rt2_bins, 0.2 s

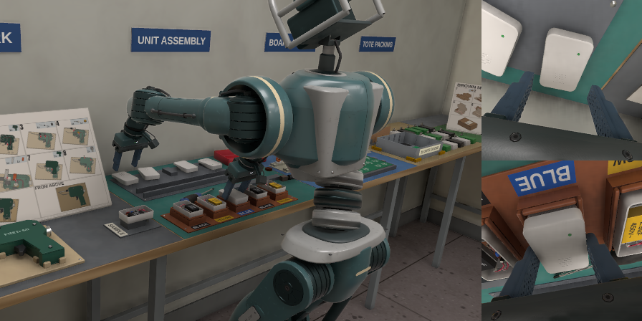R 332 -29 45, 40 0 -92, -1 100 0, 54. L 674 149 64, 31 3 -95, -9 100 0, 64. Base. Camera -705 987 618, 67 -67 -30, -68 -73 9

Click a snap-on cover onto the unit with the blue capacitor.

0 127 128 136 128 128 128 150 128 128 128 128 128 128 106 128 128 128
